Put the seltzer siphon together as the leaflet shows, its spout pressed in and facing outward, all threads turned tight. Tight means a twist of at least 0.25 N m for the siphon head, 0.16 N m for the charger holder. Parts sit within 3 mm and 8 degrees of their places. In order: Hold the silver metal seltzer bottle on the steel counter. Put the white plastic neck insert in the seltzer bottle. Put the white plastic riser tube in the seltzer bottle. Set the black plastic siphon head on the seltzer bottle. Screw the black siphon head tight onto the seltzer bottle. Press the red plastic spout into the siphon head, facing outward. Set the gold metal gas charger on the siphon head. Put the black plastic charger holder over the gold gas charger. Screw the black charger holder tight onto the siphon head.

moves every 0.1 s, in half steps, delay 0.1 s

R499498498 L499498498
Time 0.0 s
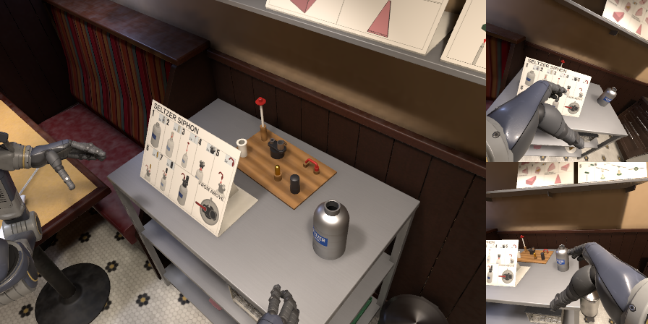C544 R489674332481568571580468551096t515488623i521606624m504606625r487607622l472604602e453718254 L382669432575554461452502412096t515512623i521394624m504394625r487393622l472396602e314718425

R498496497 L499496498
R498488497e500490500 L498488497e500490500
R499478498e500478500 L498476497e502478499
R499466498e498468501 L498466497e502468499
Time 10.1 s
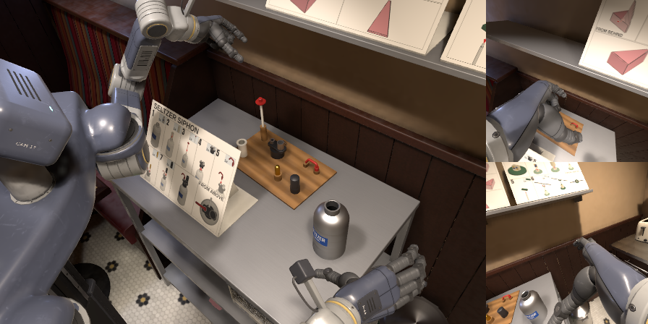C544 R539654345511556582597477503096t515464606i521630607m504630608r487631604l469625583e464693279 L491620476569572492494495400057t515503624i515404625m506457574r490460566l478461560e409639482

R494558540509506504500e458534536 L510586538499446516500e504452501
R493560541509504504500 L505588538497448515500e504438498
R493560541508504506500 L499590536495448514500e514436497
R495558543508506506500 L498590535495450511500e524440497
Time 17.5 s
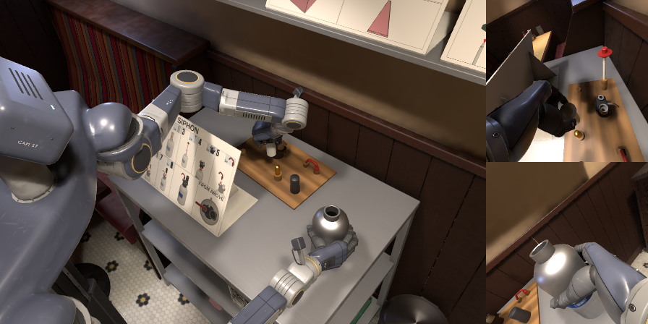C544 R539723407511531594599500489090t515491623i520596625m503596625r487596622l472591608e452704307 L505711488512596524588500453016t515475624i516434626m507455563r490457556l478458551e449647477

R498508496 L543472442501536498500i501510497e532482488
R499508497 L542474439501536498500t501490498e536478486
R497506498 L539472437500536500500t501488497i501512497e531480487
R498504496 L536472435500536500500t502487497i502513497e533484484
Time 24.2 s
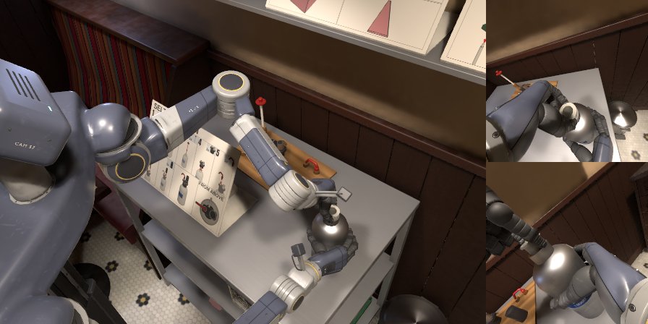C544 R539725406511530595599499489090t515490623i522595625m505595626r488596622l473591608e453703306 L538701406526596491463501407016t516476624i516435625m507455563r490457556l478458551e481637454

R497516498 Lt501488498i501511497
hold
Lt501489498i501509498
Lt500499501i500497502m500500501
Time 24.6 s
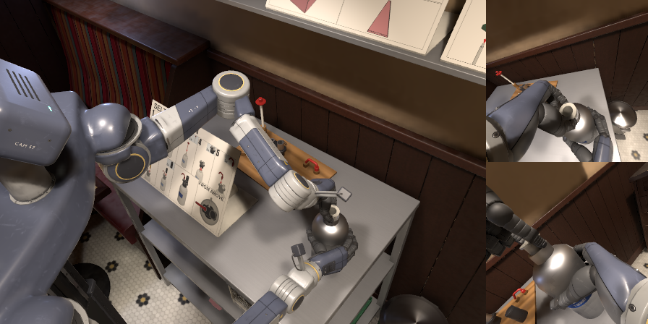C544 R539725406511530595599499489091t515489623i522595625m505595626r488595622l473591608e453703306 L538701406526596491463501407015t516475624i515435625m507455563r490457556l478458551e481637454

Lt499517502i499478502m500501505r500502502l501501501
L498502499t499530500i499470500m500503506r500501504l501502503
Lt499532498i500469497m500500506r500504506l501502505
Li501480496m500500506r500502507l501503505
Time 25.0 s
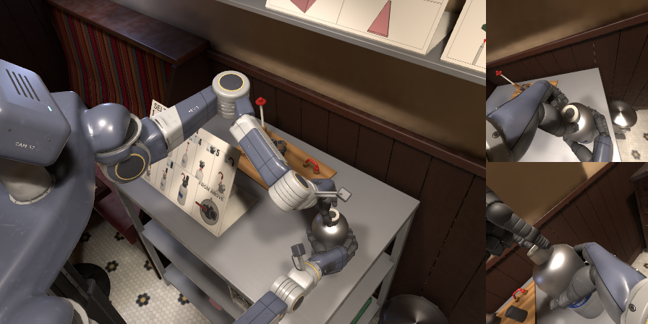C544 R539725406511530595599499489091t515489623i522595625m505595626r488595622l473591608e453703306 L538701406526596490463501407040t515491626i514415628m507457567r490458558l479459553e481637453

Lt500509498m500499505
Lr500499503l500500502
Rt494545502i499478500r499492501 Ll500500501
L500488500t500492501i500508500l500499502
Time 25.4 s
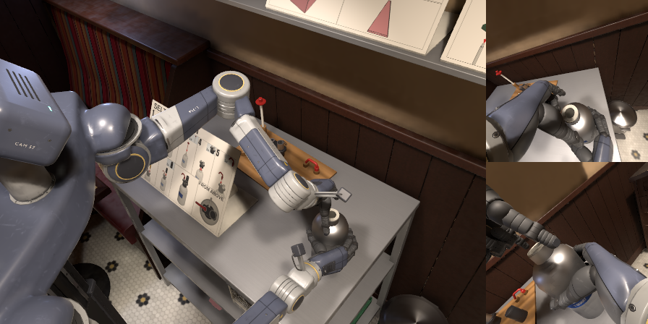C544 R539725406511530595599499489091t515489623i522595625m505595626r488595622l473591608e453703306 L538701406526596490463501407069t515511623i515398625m507456574r490460565l479462558e481637453

L500470500t500487501i500511500
Re504498498 L496450509500498500500t500486499i500511498e494470508
L491436528501494498500t500489494i500511488e483458517
Re503498499 L484444552501488498500t500489488i501512483
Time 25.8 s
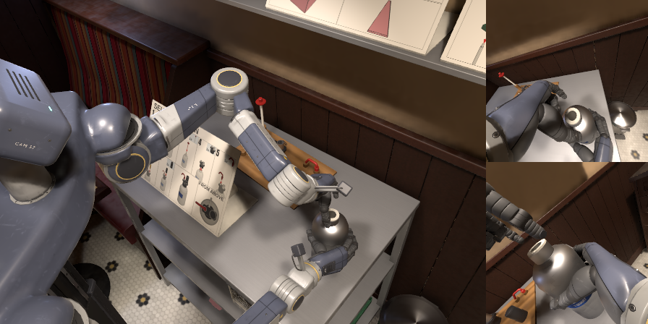C544 R539725406511530595599499489090t515490623i522595625m505595626r488595622l473591608e453703306 L538695407526596491463501407051t515499624i515410625m507456574r490460566l479461560e480633455

L473472578499484497500t501489485i501508486
L470492593501480496500t500495491
L467502597501478496500i499500500
L468504595501478496500t500495498i500504498m500500499r500500499l500500499e439502546
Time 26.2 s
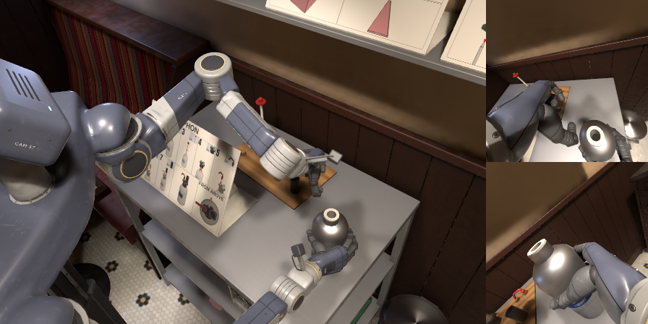C544 R539725406511530595599499489090t515490623i522595625m505595626r488595622l473591608e453703306 L533687423529595494474502403031t516485609i516422608m507456574r490460566l479461560e470629464

L470504593501480496500t500498498i500501500m499500500r500501500l500500499e434496542
L470504593501480496500t501495498i501504499m500500499r500500499e432496538
Rt495545502r500493500 L468504595501478496500t501501499i500498500m500500501r500500501l500500501e433500534
L470502593501478496500e437498527
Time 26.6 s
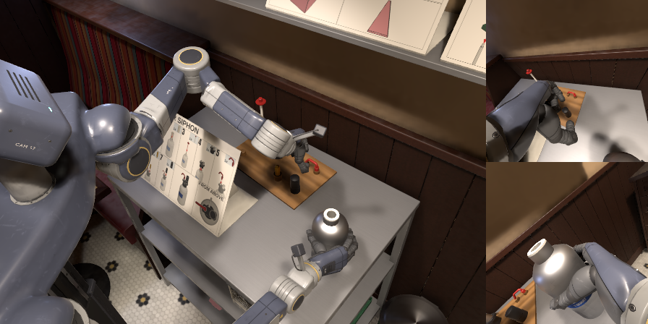C544 R539725406511530595599499489090t515490623i522595625m505595626r488595622l473591608e453704305 L526688445533594499490503401027t516482607i516425607m506456574r490460565l479461559e455629474

L470504593502480497500t500502500e437502524
L470504593502480497500e441502518
Rr500492501 L470504593501478496500e440502517
L468502595501478496500e446500511
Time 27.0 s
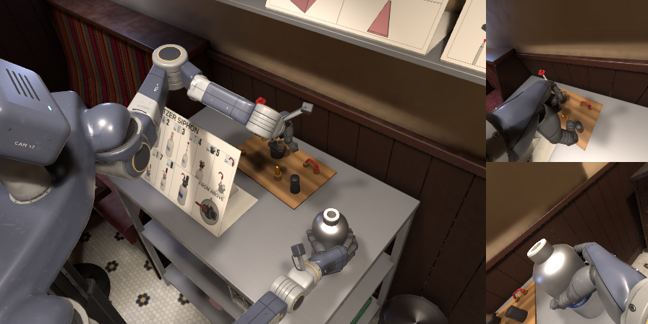C544 R539725406511530595599499489090t515490623i522595625m505595626r488595622l473591608e453703305 L520689466536593505506503400029t516483607i516423607m506456574r490460566l478461560e441629480

L468502595501480496500e448498508
L470502593501480496500e455504505
L470502593501478496500e458506505
L471504594501478496500e466506503
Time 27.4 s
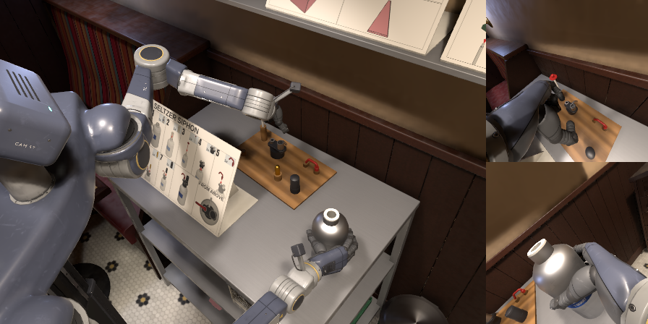C544 R539725406511530595599499489090t515490623i522595625m505595626r488595622l473591608e453703305 L514690485537592510520503402029t516483607i516423607m506456575r490460566l478461560e429629482

L470504593501480496500e467508502
L470502593501480496500e470508501
L470502593501478496500e483508500
L470502593501478496500e490508500
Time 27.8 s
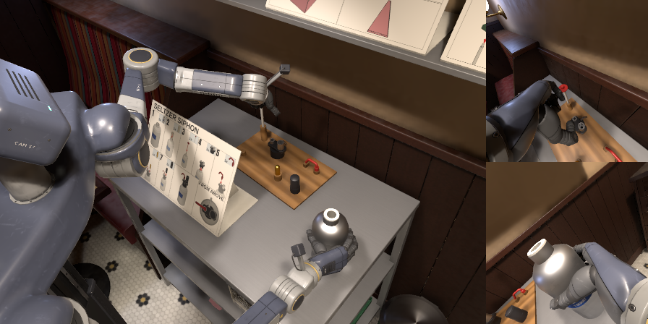C544 R539725406511530595599499489090t515490623i522595625m505595626r488595622l473591608e453703305 L507691509538591517538501407029t516483607i516423607m506456575r490460566l478461560e421631483

L470502593501480496500e490510500
L474510584502482497500e497516501
Rt496544502 L477526565502484497500e504522501
L486534541502490497500e506522499
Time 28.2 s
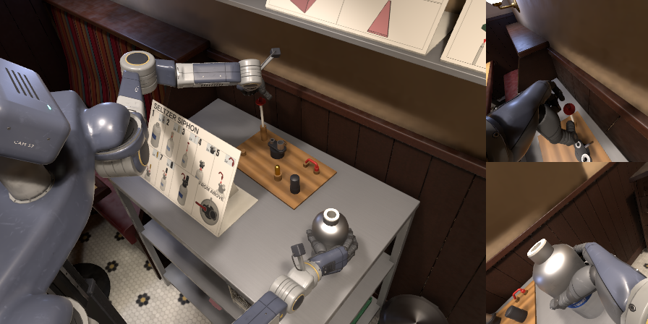C544 R539725406511530595599499489090t515490623i522595625m505595626r488595622l473591608e453703305 L501692530538590523551500414029t516483607i516423607m506456575r490460566l478461560e420633483

L495532518501496498500
L498522503
hold
hold
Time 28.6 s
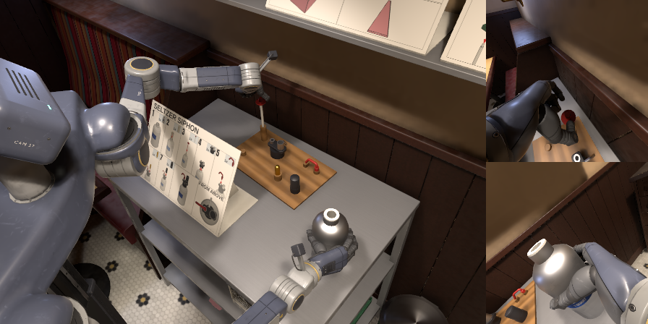C544 R539725406511530595599499489090t516490623i522595625m505595626r488595622l473591608e453703305 L499699536538589525555500417029t516483607i516423607m506456575r490460566l478461560e420637483

hold
hold
L498510499t500495499i500504500
L498520499t501494499i501510500
L499526497i501507501
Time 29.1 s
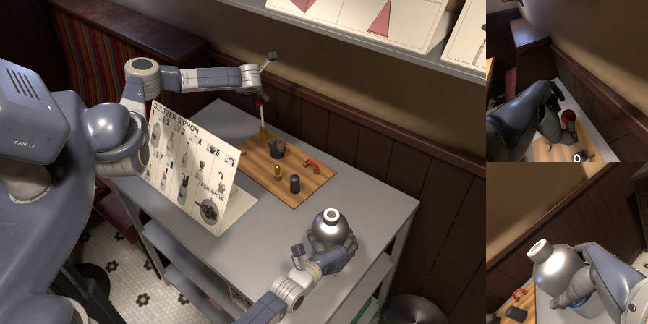C544 R539725406511530595599499489090t516490623i522595625m505595626r488595622l473591608e453703305 L499700536538589525555500417027t516482607i516423607m506456575r490460566l478461560e420638483

L501528498i500505500
L501522498i500503500
L499514497t500499500
L498506499t499501500i500502500e504496501
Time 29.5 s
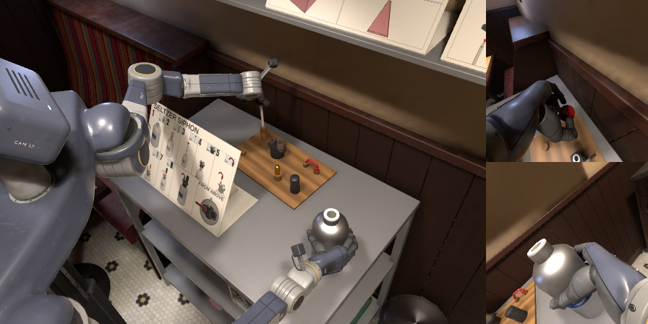C544 R539725406511530595599499489090t516490623i522595625m505595626r488595622l473591608e453703305 L499706536538589525555500417018t517477606i517432608m506456575r490460566l478461560e421641482

Lt500498500i501504499m500500498r500500498l501500498e504494501
Li500501500m500501500r500500499l501500500
Lt500496499i500502499m500500499l500500499
Li499498501m500500501r500500501l500500501
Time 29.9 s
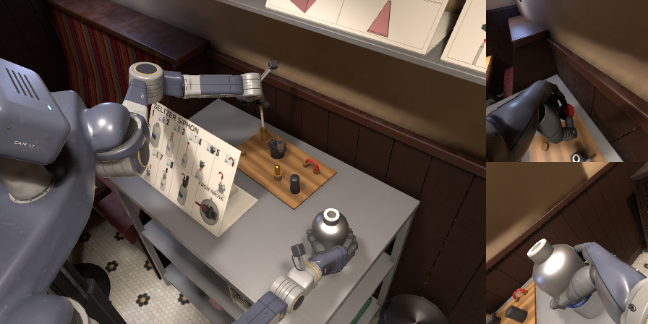C544 R539725406511530595599499489090t516490623i522595625m505595626r488595622l473591608e453703305 L499707536538589525555500417015t517476606i518435607m506456573r490460565l479461559e422641482

Lt500496501i500504501
Lt500496501
Li501505500
Lt501497500i501505500
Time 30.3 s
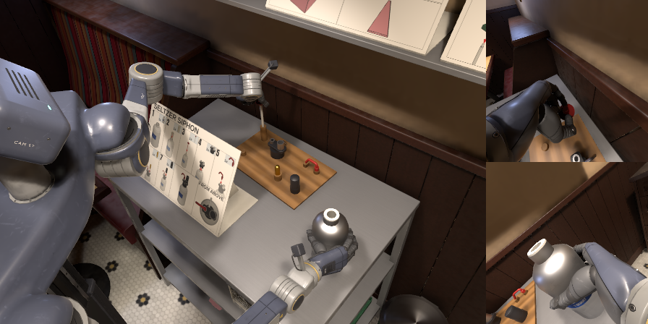C544 R539725406511530595599499489090t516490623i522595625m505595626r488595622l473591608e453703305 L499707536538589525555500417009t517471606i518438608m506457574r490460566l479461560e422641482

Lt501497500i501505500
Lt500497500i500505500
Lt500501500i500501500
Lt500498498i500503497m500500499r500500499l500500499
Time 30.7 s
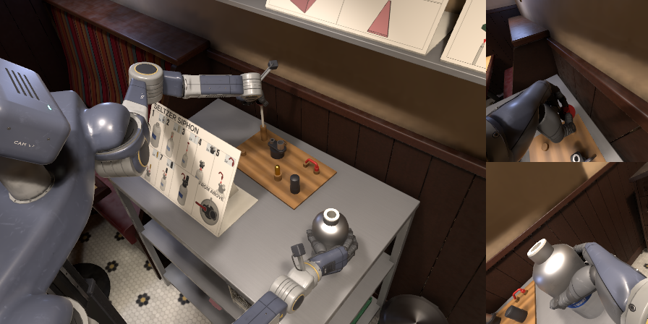C544 R539725406511530595599499489090t516490623i522595625m505595626r488595622l473591608e453703305 L499707536538589525555500417004t518468607i519442608m506457574r490460566l479461560e422641482

Lt500494497i501506496m500500497r500500497l500500497
Lt501492496i502507496l501500497
Lt500496498i501505498m500500497r500500497
Lt500499499i500503498m500500497r500500497l501499497
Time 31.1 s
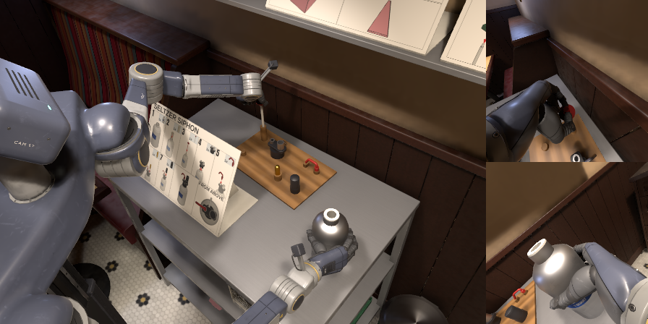C544 R539725406511530595599499489090t516490623i522595625m505595626r488595622l473591608e453703305 L499707536538589525555500417002t518467606i519443608m506456572r490460563l479461557e422641482

L499492497m500500497
L499474497m500500497r500500497l500500498
L498454499m500500497r500499497l500500498
L498440499
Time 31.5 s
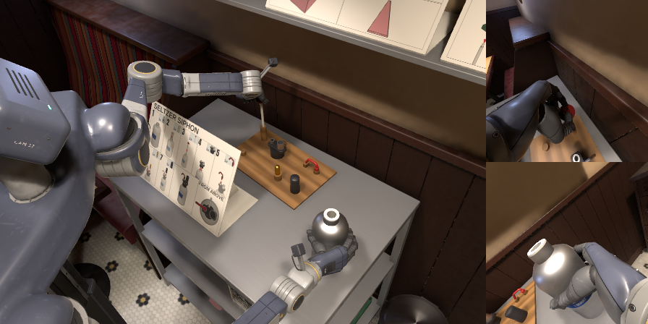C544 R539725406511530595599499489090t516490623i522595625m505595626r488595622l473591608e453703305 L499703536538589525555500417003t518467606i518442608m507456568r490460560l479460554e421640483

L499436497m500499498l500499499e496466502
L499448497e496470499
L498466499m500499499r499499499l500499499e500482500
L498486499
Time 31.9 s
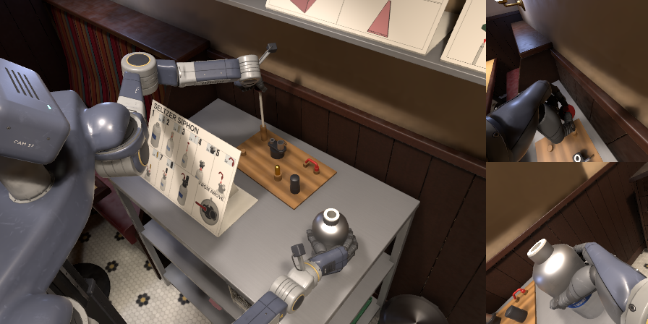C544 R539725406511530595599499489090t516490623i522595625m505595626r488595622l473591608e453703305 L499692536538589525555500417003t518467606i518442608m507455565r490459558l479459553e420633483

hold
hold
L502486494
L502470490
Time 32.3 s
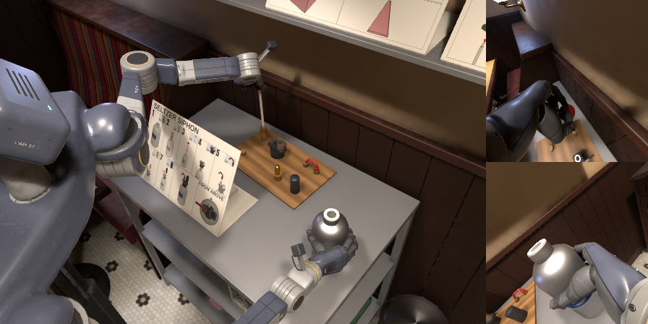C544 R539725406511530595599499489090t516490623i522595625m505595626r488595622l473591608e453703305 L499690536538589525555500417003t518467606i518442608m507455565r490458557l478459552e419633483

L504452483500502500500
L505440475500506500500e492468497
L515444447500512500500e491464496
L524456419500518500500e491470496
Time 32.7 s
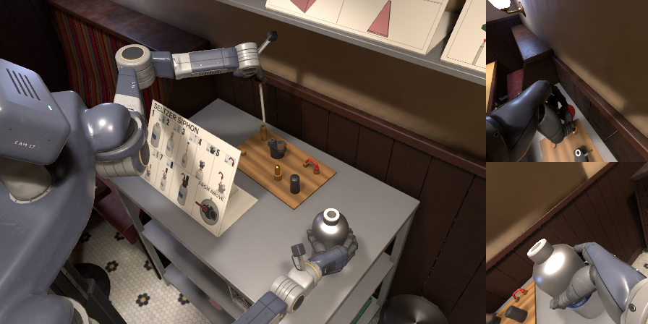C544 R539725406511530595599499489090t516490623i522595625m505595626r488595622l473591608e453703305 L500680532539589524553500415003t518467606i518442608m507455565r490458557l478459552e418628482

L527468404500522500500i501504498r500499500e495478497
L529474401500524500500t500498499i501505498m500500499r500499499e499482497
L528476403500522500500t499497498i501506497m500500498l500500499e507482497
L529476401500522500500t500496498e514484497
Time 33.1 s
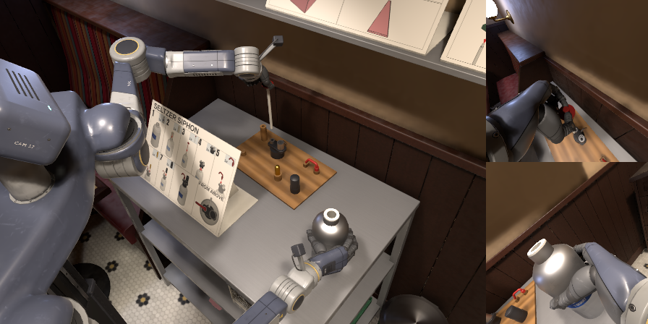C544 R539725406511530595599499489090t516490623i522595625m505595626r488595622l473591608e453703305 L507673511542589517538500407003t518467606i519442608m507455564r490458557l478459552e417622481

L529474401499524502500t500495497i502507496r500499499e518486498
L531476402497524501500t500494497i502508496e523490499
L531476402498522499500
L529476401500522500500i501509496l500499500e538512502
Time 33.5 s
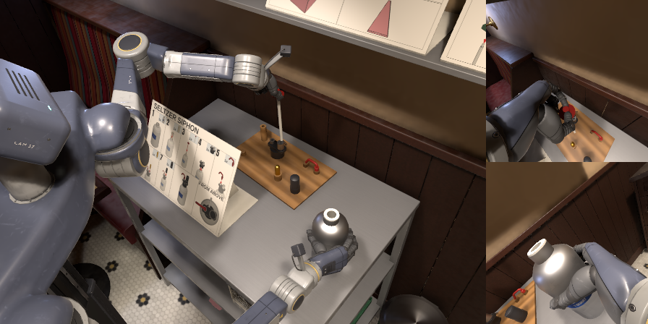C544 R539725406511530595599499489090t516490623i522595625m505595626r488595622l473591608e453703305 L513668492544589510523500403003t518466606i519442608m507455563r490457556l478459551e421619481

L529476401500524500500t499497498i500507497
L530476404500524500500i500506497
L530474404500522500500t499498499l501500500
L529474401500522500500t500498499m500500501e560504491
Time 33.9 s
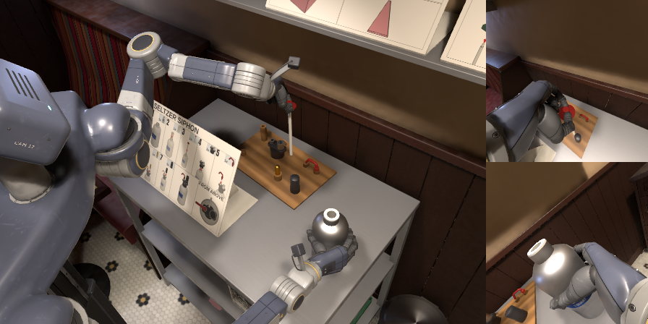C544 R539725406511530595599499489090t516490623i522595625m505595626r488595622l473591608e453703305 L520662467546589502504500400003t517466606i518442609m507455563r490457556l478458551e431620481

L529476401500522500500r500501501l501501501e567514488
L529476401499524502500e572522484
L531476402500524500500e574518478
L531476402498522499500e577516470
